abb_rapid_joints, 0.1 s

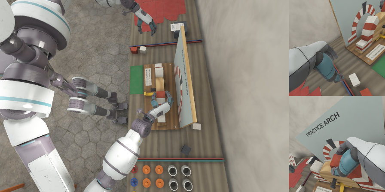R joints 54 64 -72 121 36 -14 101, 577 -78 240, 0 88 -47, 100 -1 0, 50, tips 21 20 153, 30 91 155, 5 91 155. L joints -22 73 20 120 77 -49 7, 493 446 205, -3 -16 -99, -96 29 -2, 70, tips 22 -13 153, 30 -103 155, 6 -103 155. Torso joints 562. Base. Camera 557 -330 1024, -10 30 -95, 99 -2 -11
T_ROB_R: MoveAbsJ [54.0,63.6,-71.8,120.6,35.6,-14.2,101.1], vmax, fine, tool0;
T_ROB_R: g_MoveTo 50.2;
T_ROB_R: Set_thumb [21.4,20.4,153.5];
T_ROB_R: Set_index [29.8,90.8,154.7];
T_ROB_R: Set_middle [5.4,91.2,154.9];
T_ROB_L: MoveAbsJ [-22.0,73.0,20.3,119.6,76.6,-49.1,7.0], vmax, fine, tool0;
T_ROB_L: g_MoveTo 69.8;
T_ROB_L: Set_thumb [21.7,-12.8,153.4];
T_ROB_L: Set_index [30.1,-103.0,154.8];
T_ROB_L: Set_middle [5.7,-102.9,154.9];
Set_torso [562.4];
Set_base [0.0,0.0,0.0];

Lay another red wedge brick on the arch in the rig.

T_ROB_R: MoveAbsJ [54.2,63.7,-71.9,120.7,35.7,-14.5,101.0], vmax, fine, tool0;
T_ROB_R: g_MoveTo 50.9;
T_ROB_R: Set_thumb [21.5,20.4,153.3];
T_ROB_R: Set_index [30.0,91.6,154.6];
T_ROB_R: Set_middle [5.4,91.9,154.4];
T_ROB_L: MoveAbsJ [-29.0,64.1,25.7,127.0,61.4,-49.5,9.5], vmax, fine, tool0;
T_ROB_L: g_MoveTo 64.4;
T_ROB_L: Set_thumb [21.7,-14.8,153.4];
T_ROB_L: Set_index [30.1,-101.0,154.8];
T_ROB_L: Set_middle [5.7,-101.9,154.9];
Set_base [0.1,0.1,0.0];
